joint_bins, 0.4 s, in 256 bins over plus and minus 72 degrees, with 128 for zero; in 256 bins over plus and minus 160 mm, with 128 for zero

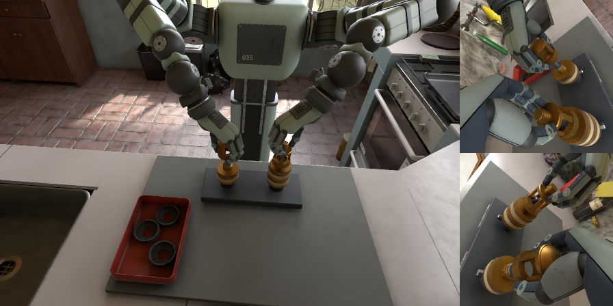R joints 135 28 39 106 14 -21 -67, 502 -73 144, 0 0 -100, 43 90 0, 34, tips 12 16 104, 18 64 105, 3 62 105, -11 57 102. L joints 126 35 63 103 38 -22 -74, 502 63 180, 1 -1 -100, -43 90 -1, 26, tips 13 -21 104, 18 -59 105, 3 -61 105, -10 -55 102. Torso joints 781. Base. Camera 994 -29 610, -73 -5 -69, -8 100 1

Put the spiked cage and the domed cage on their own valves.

127 127 128 127 127 129 128 59 127 131 127 128 125 127 128 127 128 128 128 128 129 128 128 128 128 127 128 100 128 131 129 128 125 129 128 125 129 128 124 128 128 128 128 128
